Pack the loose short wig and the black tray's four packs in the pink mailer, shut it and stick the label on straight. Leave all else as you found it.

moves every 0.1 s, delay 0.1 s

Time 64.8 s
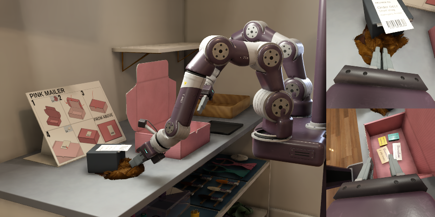C512 R531594685460570440417500555044e597508689 L473618590436564542556500583008e543518570

L511480497
L512481498
L513482498
L513484498
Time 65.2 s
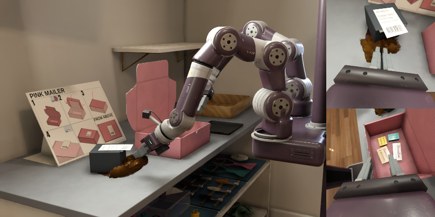C512 R531594685460570440417500555044e597508689 L477611588436564542556500583008e549512570

L511485498
L509488499
L506491499
hold
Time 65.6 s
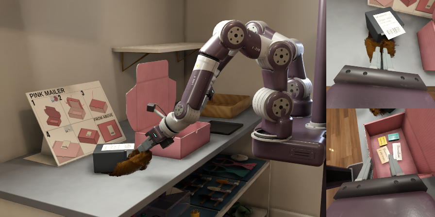C512 R531593685460570440417500555044e597508688 L480606588436564542556500583008e552509571

hold
hold
hold
hold
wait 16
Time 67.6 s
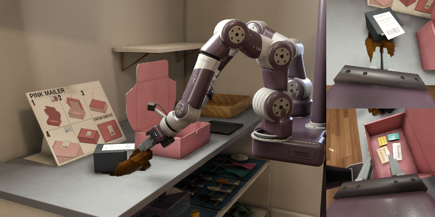C512 R531594685460570440417500555044e597508688 L480606588437565543556500583008e552509571

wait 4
L501496497
L499495496
L494494493501501500500
L490494490500503500500
L488493488500503500500
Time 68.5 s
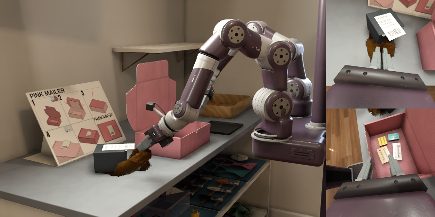C512 R531594685460570440417500555044e597508689 L478605586437564544557499582008e550509569

L487492488500503500500
L487489489
L488487492500502501500
L490486494500503501500
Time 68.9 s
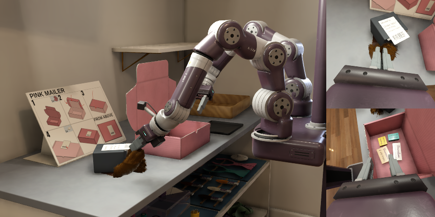C512 R531594685460570440417500555044e597508689 L472603582439565546560499580008e547509566

L491485495499503501500
L491484496499502501500
L491484496500502501500
L492486497500502500500
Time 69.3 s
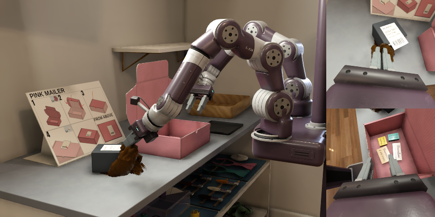C512 R531593685460570440417500555044e597508688 L467598581441564549563500577008e546508565

L493489497500502500500
L494491498
L497493498
L500494499
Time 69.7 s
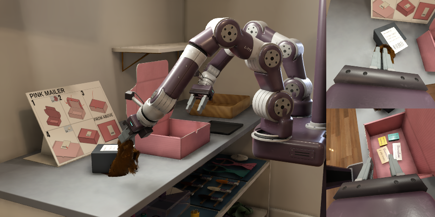C512 R531594685460570440417500555044e597508689 L464595580442564550565499576008e545508565

hold
hold
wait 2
L501496499
L501494499500501501500
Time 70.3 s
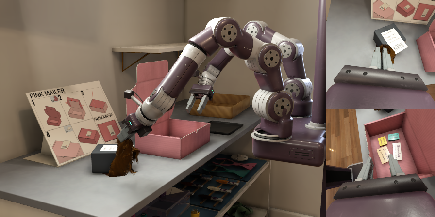C512 R531594685460570440417500555044e597508689 L464594580442564550565499576008e545507565

L500491499
L500489499499501500500
L499486500499501500500
L499484500500502501500
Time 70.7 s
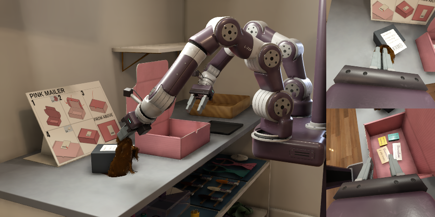C512 R531594685460570440417500555044e597508689 L463592581443565551566500575007e546506565

L499484499500502501500
L499484499
L500486500500501500495
L499490501500502500500
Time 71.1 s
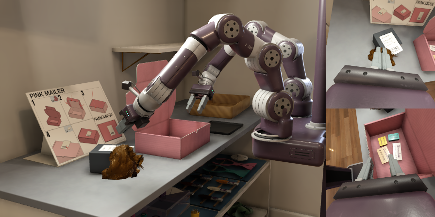C512 R531593684460570440417500555044e597508689 L463586580444564552568500573005e547504566

L499494501
hold
hold
hold
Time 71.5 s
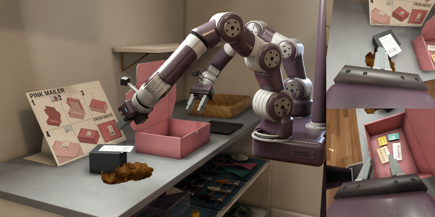C512 R531593685460570440417500555044e597508689 L462584581445564553569500572000e547504566

hold
R497499495500502500460 L503500499500500500540
R493499489500504501460 L506502498500500500540
R486498479499507501461 L511505496500500500540
R478496469498510501500 L515508495500500500540
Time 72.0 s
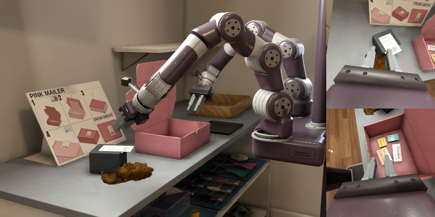C512 R529594681457569442419500559000e597507686 L463585580445564553569500572053e548504565

R473495462499513502500 L518509494500500500538
R470495458499515502500 L520510494
R470495457498515503500 L520510494
R469495457498515503500 L520511494
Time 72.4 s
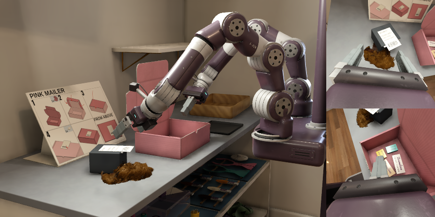C512 R516592665446567450431499573000e595506675 L471589577445564553569500572093e551504564

R469495458498515503500 L520511494500501500500
R469495458498515503500 L519510494
R469495458498515503500 L519510494
R469495458498515502500 L517508494
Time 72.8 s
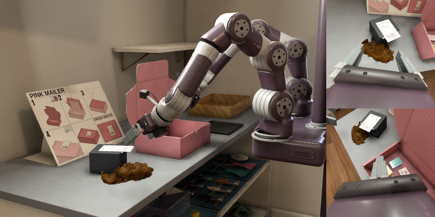C512 R502591647434564461449499586000e592508664 L479594574445564553569500572093e553504562

R471497463499514502500 L513506496
R471500469499512503500 L508503498
R472504477499509503500 L505501500
R472506482499507503500
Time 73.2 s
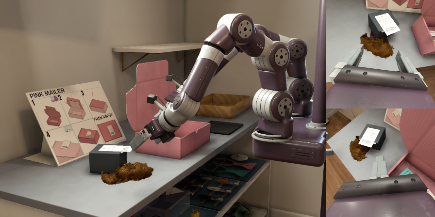C512 R489591632426562473465500594000e587516654 L483597572445564553569500572093e554505561

R473507485499506502500
R473507487499505502500 L501499501
R472507487499505503500
R472507487499505503500
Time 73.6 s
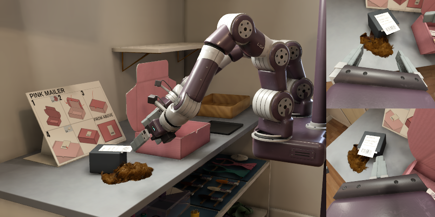C512 R477595625423560478473500596000e579526649 L483597573445564553569500572093e554505561

R472507487500505503500
R472507488500506503500
R475507488499505502500
R478506490499504502500
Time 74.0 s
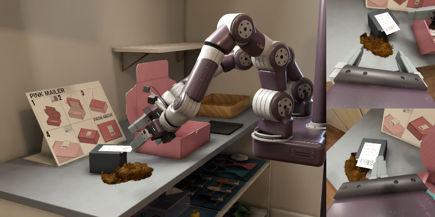C512 R465599620420558484481500598000e571536644 L483597573445564553569500572093e554505561

R484503493500503502500
R490501496500502502500
R496499498
hold
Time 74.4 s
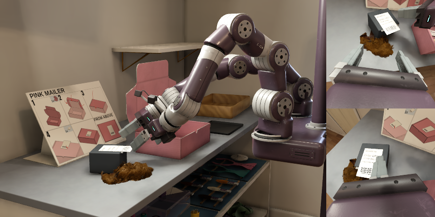C512 R459601617418556487484500599000e568541642 L483597573445564553569500572093e554505561

hold
hold
hold
R500498501
L502499501
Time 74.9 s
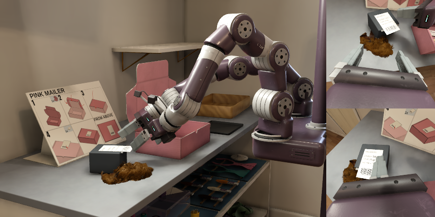C512 R458601617418556487485500599000e568541642 L483597573445564553569500572093e554505561

hold
hold
hold
R502499501 L497504504
R502501502 L492510509
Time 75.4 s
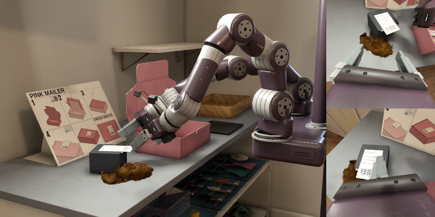C512 R458601617418556487485500599000e568541642 L483597573445564553569500572093e553505561

R501504503 L485520516
R501505504 L479528522
R501506505 L476532524
R501506505 L478532523
